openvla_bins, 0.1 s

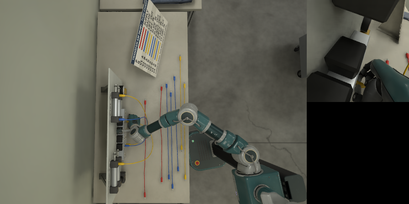R -167 136 1265, -34 25 91, 5 -96 28, 0, tips 16 36 106, 19 57 109, 7 45 63, -10 41 57, -20 38 54. Camera 1320, 0 -7 -100

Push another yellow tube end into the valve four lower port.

127 128 128 128 128 128 0 128 128 128 128 128 128 128 128 128 128 128 128 128 128 128
